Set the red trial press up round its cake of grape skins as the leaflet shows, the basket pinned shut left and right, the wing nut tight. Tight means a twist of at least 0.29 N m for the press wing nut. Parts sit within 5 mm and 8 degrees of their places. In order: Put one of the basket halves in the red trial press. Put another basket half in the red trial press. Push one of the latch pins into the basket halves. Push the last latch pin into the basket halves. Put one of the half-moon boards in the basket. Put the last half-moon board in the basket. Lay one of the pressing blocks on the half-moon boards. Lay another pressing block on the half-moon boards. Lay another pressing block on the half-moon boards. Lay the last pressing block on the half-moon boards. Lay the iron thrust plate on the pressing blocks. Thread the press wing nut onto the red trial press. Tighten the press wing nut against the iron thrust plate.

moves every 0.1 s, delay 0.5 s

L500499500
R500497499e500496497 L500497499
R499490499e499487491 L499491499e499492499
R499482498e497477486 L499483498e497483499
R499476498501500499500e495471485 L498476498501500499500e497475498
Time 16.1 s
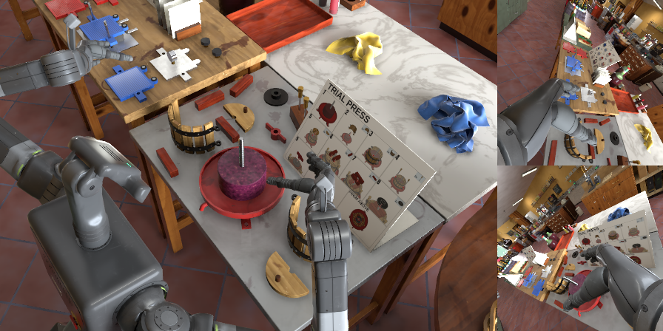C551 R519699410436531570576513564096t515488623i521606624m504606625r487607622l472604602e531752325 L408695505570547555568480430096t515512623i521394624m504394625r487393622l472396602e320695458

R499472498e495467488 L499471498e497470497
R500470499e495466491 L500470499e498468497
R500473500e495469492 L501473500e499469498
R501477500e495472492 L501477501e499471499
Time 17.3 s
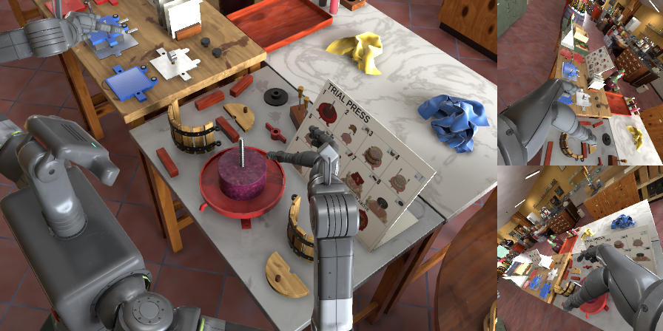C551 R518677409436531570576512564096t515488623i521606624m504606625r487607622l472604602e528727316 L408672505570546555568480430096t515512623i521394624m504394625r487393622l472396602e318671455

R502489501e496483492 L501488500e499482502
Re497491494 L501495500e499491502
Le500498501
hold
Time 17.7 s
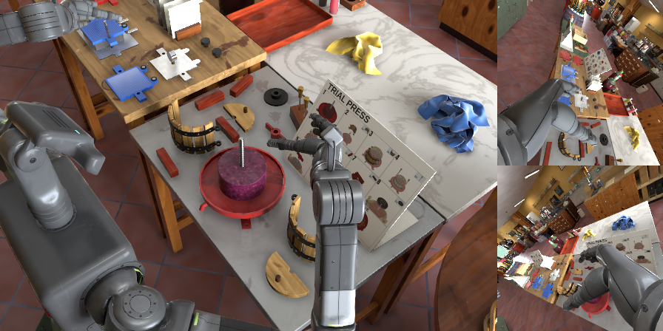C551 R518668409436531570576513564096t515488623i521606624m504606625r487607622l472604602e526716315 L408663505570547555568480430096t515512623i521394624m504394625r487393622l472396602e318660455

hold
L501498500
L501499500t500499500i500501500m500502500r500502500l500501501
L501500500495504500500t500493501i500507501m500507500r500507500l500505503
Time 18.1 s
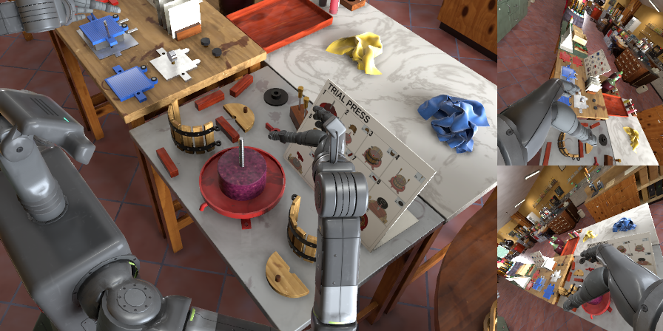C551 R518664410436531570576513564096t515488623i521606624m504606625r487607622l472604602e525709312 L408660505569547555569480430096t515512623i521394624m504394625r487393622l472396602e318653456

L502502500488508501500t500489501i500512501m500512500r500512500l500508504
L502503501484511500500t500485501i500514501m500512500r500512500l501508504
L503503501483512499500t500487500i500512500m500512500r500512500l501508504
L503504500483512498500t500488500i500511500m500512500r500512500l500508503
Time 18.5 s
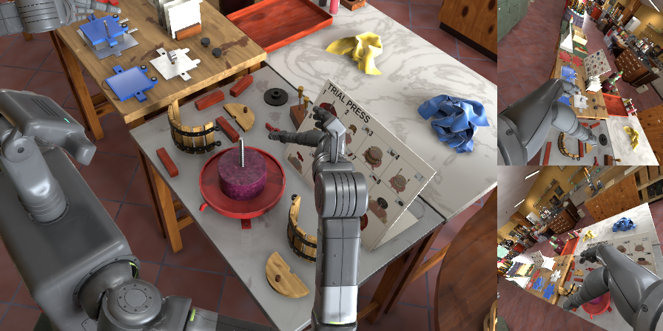C551 R518664410436531570576513564096t515488623i521606624m504606625r487607622l472604602e525709312 L408660505569547555568480430096t515512623i521394624m504394625r487393622l472396602e318653456

L503504499483512497500t500487500i500511500m500512500r500512500l500509502
L504504499483512495500t500487500i500512500m500512500r500512500l500512501
L504504499484511494500t500490500i500512500m500512500r500512500l500512500
L505505499484511493500t500492500i500506500m500507500r500507500l500511500
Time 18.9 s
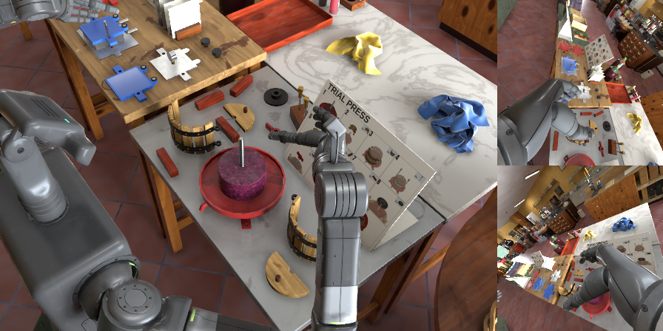C551 R518664410436531570576513564096t515488623i521606624m504606625r487607622l472604602e525709312 L409661505574554539561469427075t515498625i521409626m504407625r488407622l472404607e318656458

L505505498484511492500t500498500i500505500m500505500r500505500l500504500
L505505498484510490500t500497500m500503500r500503500l500504500
L505505498485509489500t500498499i500503499
L506506499486508488500t500499500i500501500l500500499
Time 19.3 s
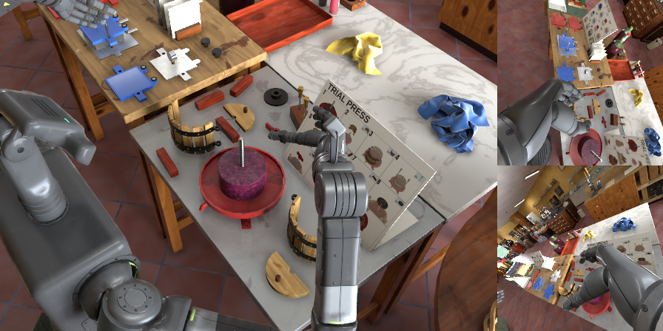C551 R518664410436531570576513564096t515488623i521606624m504606625r487607622l472604602e525709312 L410663504582556513547449427044t515482624i521424626m504423625r488422622l473419610e318663463

L507506498486508487500t500499500l500501500
L508506498487507486500i500499500
L507506498487506485500
L507506499487504485500
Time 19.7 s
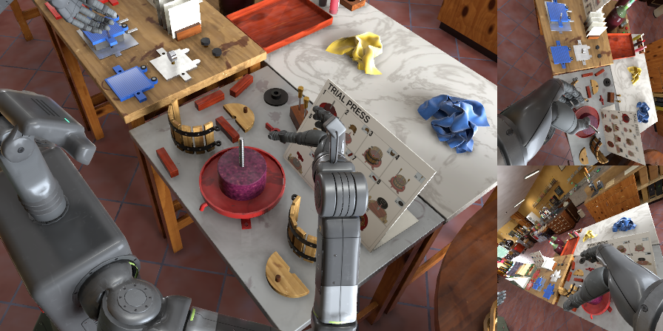C551 R518664410436531570576513564096t515488623i521606624m504606625r487607622l472604602e525709312 L412665502588546490530430435032t515477624i521431626m504430625r488429622l472427609e320673470

L507506499487503484500
L507507500487502483500
L507508502488501483500
L508508503488499483500
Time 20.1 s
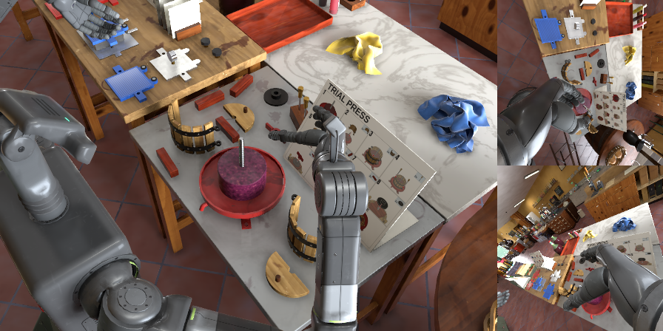C551 R518664410436531570576513564096t515488623i521606624m504606625r487607622l472604602e525709312 L415667501593526474509415447030t515476624i521431625m504430625r488430622l472428609e320683472

L508509503488498483500
L508510503488496483500
L508510503489495484500
L509511504489493485500
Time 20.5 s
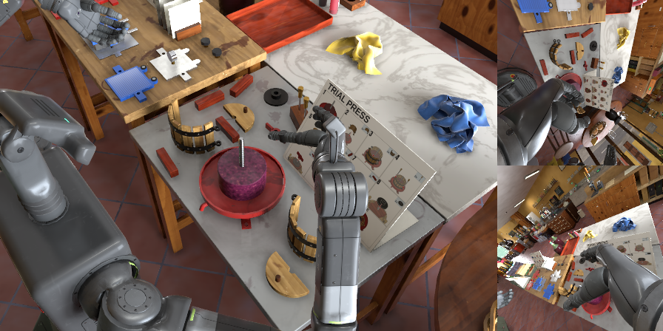C551 R518664410436531570576513564096t515488623i521606624m504606625r487607622l472604602e525709312 L418669501595500468487408463030t515476624i521431625m504430625r488430622l472428609e314682466

L509512505489492485500
L509514506489490486500
L508515507489489487500
L508516507488488488500
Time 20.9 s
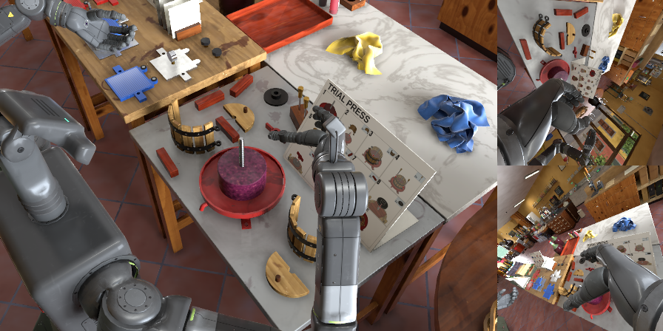C551 R518664410436531570576513564096t515488623i521606624m504606625r487607622l472604602e525709312 L421672502592473473467408478030t515476624i521431625m504430625r488430622l472428609e310684461

L508516507488487489500
L509518508488485491500
L509519508488485493500
L509521508488484495500
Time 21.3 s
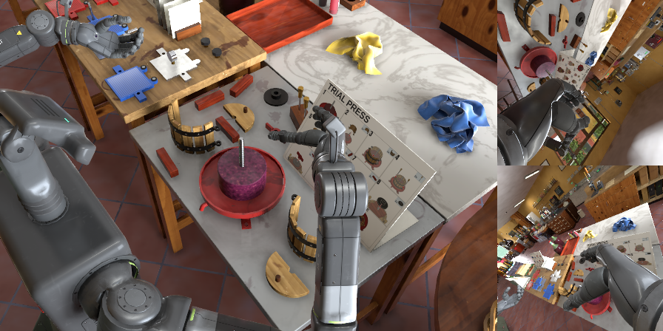C551 R518664410436531570576513564096t515488623i521606624m504606625r487607622l472604602e525709312 L424676505587452489451414486030t515476624i521431625m504430625r488430622l472428609e308688459

L508521508488484496500
L508522508487483498500
L508523508487483500500
L506517505491488502500
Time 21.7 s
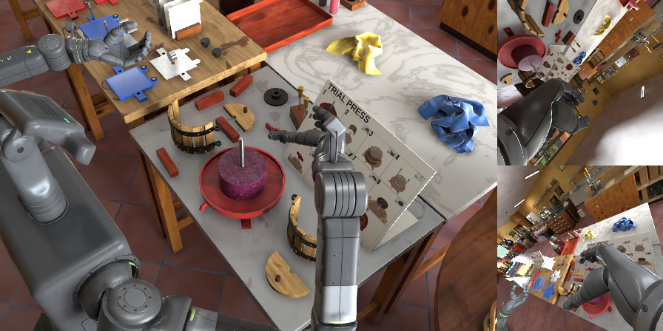C551 R518664410436531570576513564096t515488623i521606624m504606625r487607622l472604602e525709312 L426682510579440513441420489030t515476624i521431625m504430625r488430622l472428609e308693458

hold
hold
hold
hold
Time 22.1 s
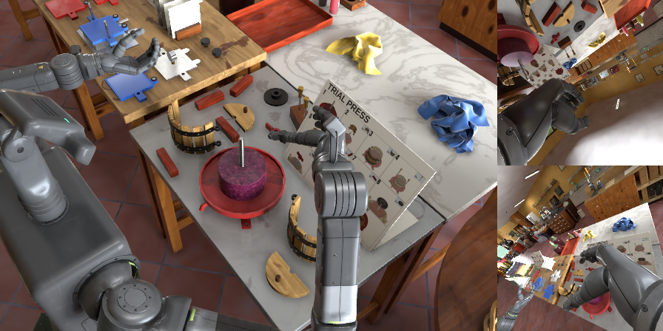C551 R518664410436531570576513564096t515488623i521606624m504606625r487607622l472604602e525709312 L429691514570441540439421489030t515476624i521431625m504430625r488430622l472428609e309698460

hold
hold
L502498500
hold
hold
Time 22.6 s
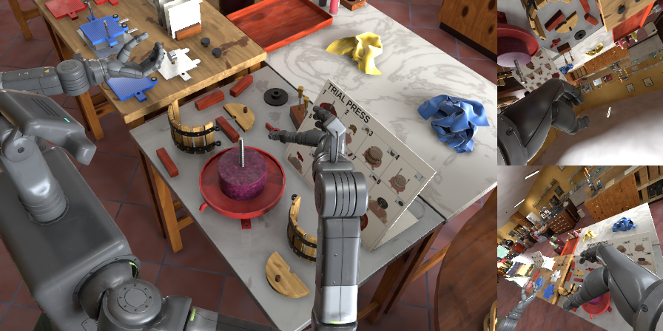C551 R518664410436531570576513564096t515488623i521606624m504606625r487607622l472604602e525709312 L430694515568445548442419489030t515476624i521431625m504430625r488430622l472428609e311697463

hold
L503509503495494502500
L505518505490488504500
L508524506487486506500
L508524506487486507500
L507525505486487509500
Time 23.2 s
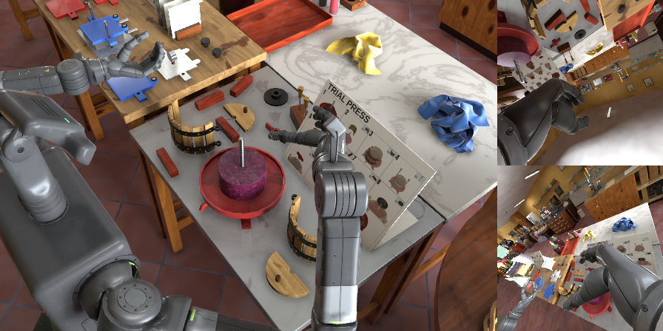C551 R518664410436531570576513564096t515488623i521606624m504606625r487607622l472604602e525709312 L430694515568444548442419489030t515476624i521431625m504430625r488430622l472428609e311696463

L506525503486487511500
L506524502486489513500
L506523501487491513500
L505522501486492514500
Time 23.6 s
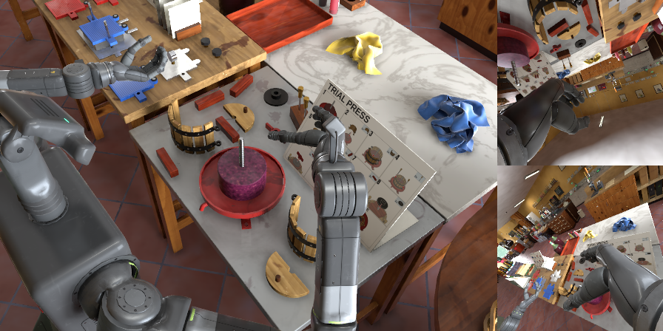C551 R518664410436531570576513564096t515488623i521606624m504606625r487607622l472604602e525709312 L431700518563453562446416491030t515476624i521431625m504430625r488430622l472428609e315694468

L505522501486492515500
L505519500487494515500
L505519499487495515500
L505518498486496515500
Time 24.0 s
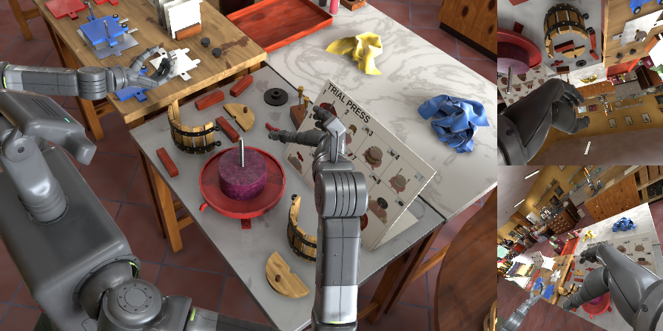C551 R518664410436531570576513564096t515488623i521606624m504606625r487607622l472604602e525709312 L433711520557474578460408499030t515476624i521431625m504430625r488430622l472428609e323693476

L504518498486497516500
L504516498486498516500
L503515497486499516500e524496512
L503514496486500515500e524495511
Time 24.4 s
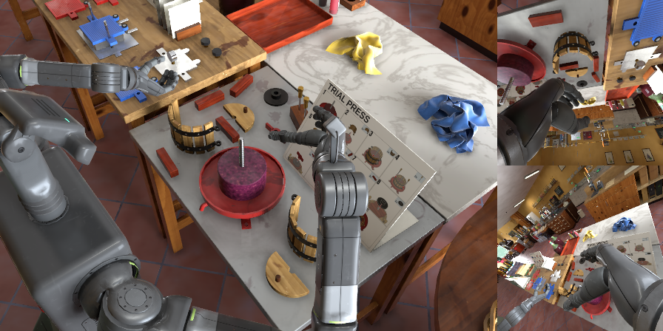C551 R519664410436531570576513564096t515488623i521606624m504606625r487607622l472604602e525709312 L435721521551500586478403513030t515476624i521431625m504430625r488430622l472428609e332693483

L503514496486501515500e524495510
L503513496486502515500
L503511496486503515500
L502511496486504515500
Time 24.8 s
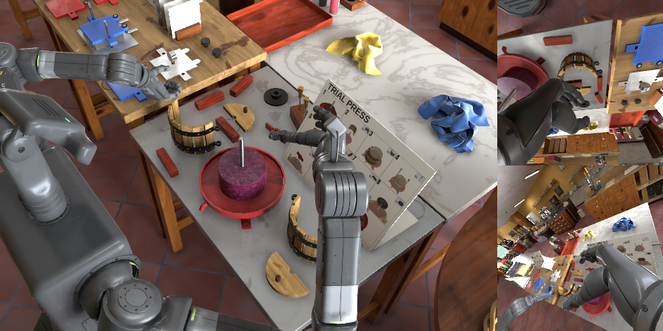C551 R519664410436531570576513564096t515488623i521606624m504606625r487607622l472604602e525709312 L436729520544526586498405531030t515476624i521431625m504430625r488430622l472428609e342693489

L502511495486504515500
L502512495485505514500
L503512495485506514500
L502512495485506513500
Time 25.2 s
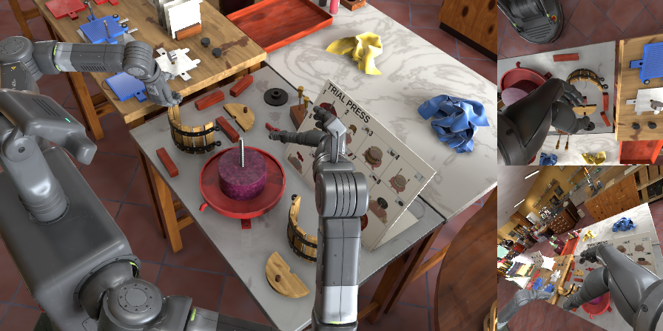C551 R519664410436531570576513564096t515488623i521606624m504606625r487607622l472604602e525709312 L437736518537551578517414548030t515476624i521431625m504430625r488430622l472428609e351691492

L502511495485506513500
L501510495485507512500
L502509495485508512500
L501508495485508511500e525501501
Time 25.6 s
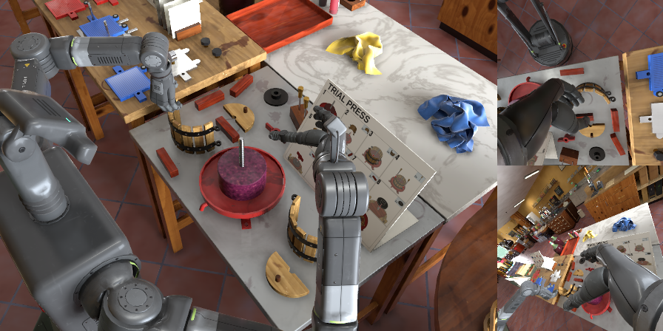C551 R519664410436531570576513564096t515488623i521606624m504606625r487607622l472604602e525709312 L438741516529571564536430561030t515476624i521431625m504430625r488430622l472428609e361691495

L501509495485507510500e526501501
L501518497490505507500
L501526498
L500519499499501501500
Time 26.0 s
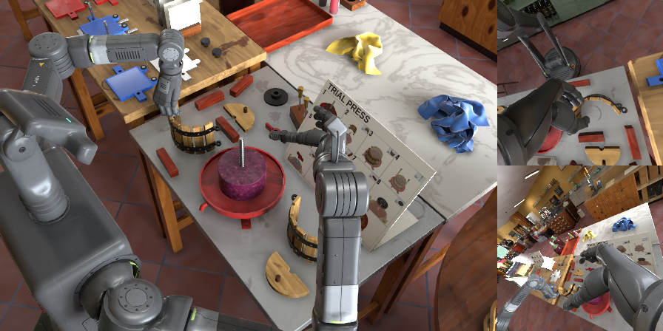C551 R519664410436531570576513564096t515488623i521606624m504606625r487607622l472604602e525709312 L439747514520587545553452570030t515476624i521431625m504430625r488430622l472428609e371692496

hold
hold
hold
hold
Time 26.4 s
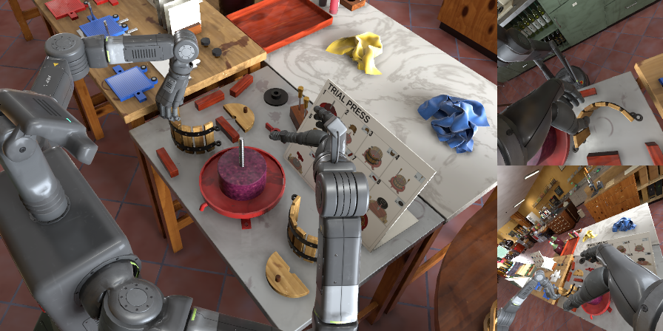C551 R519665410436531570576513564096t515488623i521606624m504606625r487607622l472604602e525710312 L439752512511596526565473571030t515476624i521431625m504430625r488430622l472428609e380693497

hold
hold
L498499499
hold
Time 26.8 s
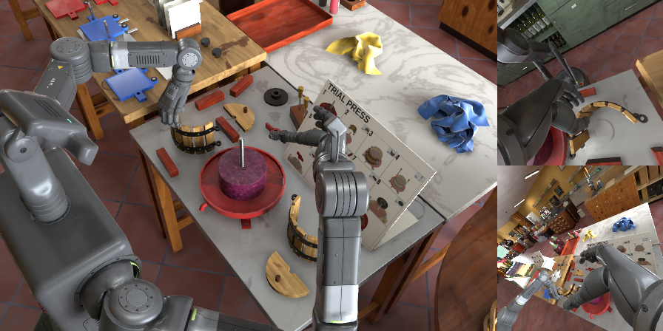C551 R519664410436531570576513564096t515488623i521606624m504606625r487607622l472604602e525710312 L439757511511596525566474571030t515476624i521431625m504430625r488430622l472428609e381695497

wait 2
L499510499
L498520498
L498526497
L498523498
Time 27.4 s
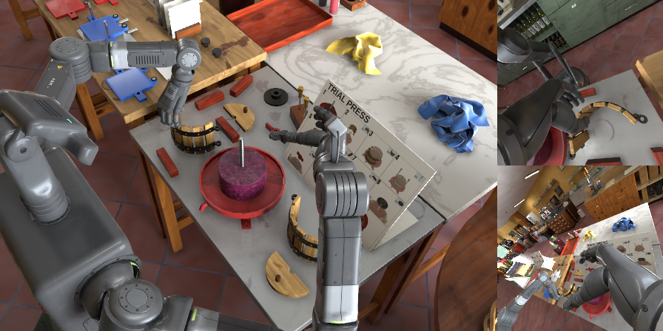C551 R519664410436531570576513564096t515488623i521606624m504606625r487607622l472604602e525710312 L439757511511596525566474571030t515476624i521431625m504430625r488430622l472428609e380695497

L499519498
L499514499t500498500i500502500m500503500r500503500l500503500
L500508499t500495500i500504500m500505500r500505500l500505500
L499504499i500504500m500505500r500505500l500505500
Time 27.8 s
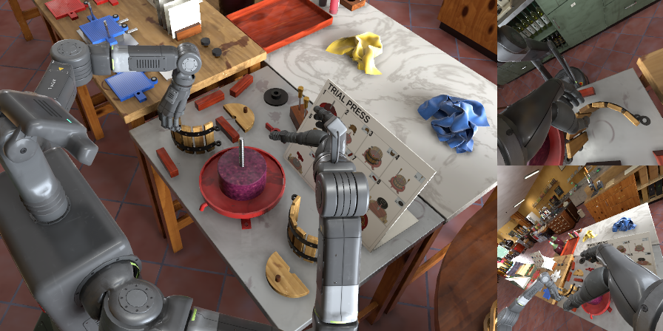C551 R519664410436531570576513564096t515488623i521606624m504606625r487607622l472604602e525710312 L439763511511596525566474571030t515476624i521431625m504430625r488430622l472428609e380697497

Lt500496500i500504500m500505500r500505500l500506500
Lt500496500i500504500m500505500r500505500l500506500
Lt500496500i500504500m500505500r500505500l500506500
Lt500496500i500504500m500501500r500505500l500506500
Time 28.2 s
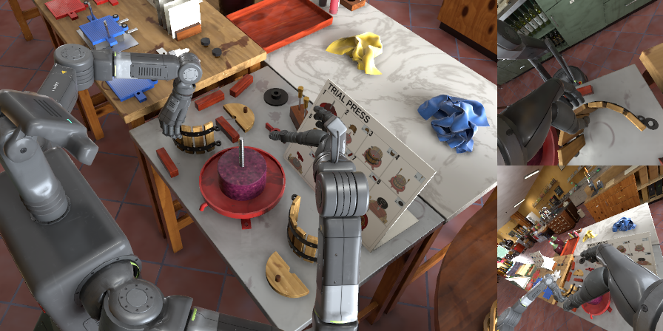C551 R519664410436531570576513564096t515488623i521606624m504606625r487607622l472604602e525710312 L438770511511596525565474571028t515475624i521432625m504432625r488432622l472430609e381700496

Lt500496500i500505500r500505500l500506500
Lt500496500i500501500r500505500l501506500
Lt500496500i500499500r500505500l501505500
Lt500495498i500504499m500502499r500501499l500499500
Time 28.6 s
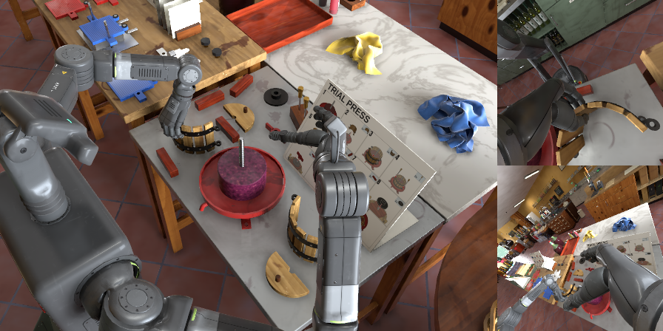C551 R519664410436531570576513564096t515488623i521606624m504606625r487607622l472604602e525710312 L438771511511596525566474571017t515469624i521437625m504438626r488438622l472437609e381701496

Lt501485494i499511497m500505498r500503499
Lt502476489i499516494m500508497r501504498
Lt503474489i499516494
Lt503474489r501505498
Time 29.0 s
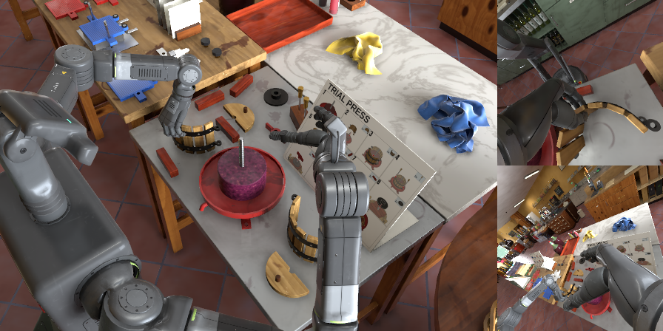C551 R519664410436531570576513564096t515488623i521606624m504606625r487607622l472604602e525710312 L438771511511596525566474571012t516465625i521439626m504438626r487444622l472445610e381701496

Lr500504498l500501500
hold
L500497499
L500496499
L500494499
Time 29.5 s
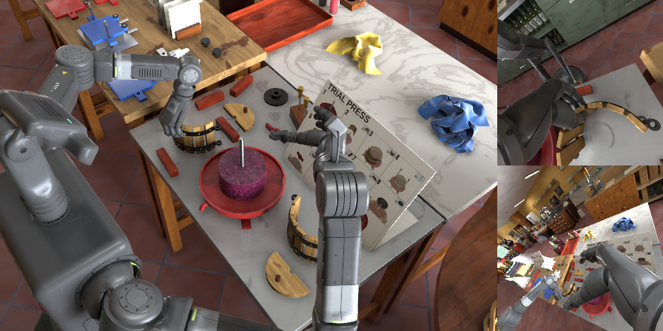C551 R519664410436531570576513564096t515488623i521606624m504606625r487607622l472604602e525710312 L438771511511596525566475571008t515464624i521441625m504440625r488445622l472443610e381701496

L499491499
L499487499
L499483499t502474488i500517493r501502500
L500479499e500489501
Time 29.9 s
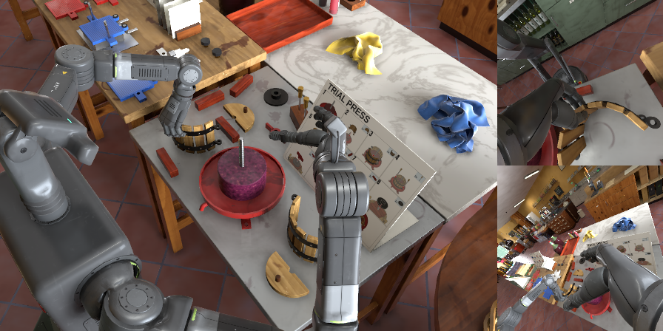C551 R519664410436531570576513564096t515488623i521606624m504606625r487607622l472604602e525710312 L438771511510596525566475571008t516463624i521440625m504441625r487446621l472444610e381701496

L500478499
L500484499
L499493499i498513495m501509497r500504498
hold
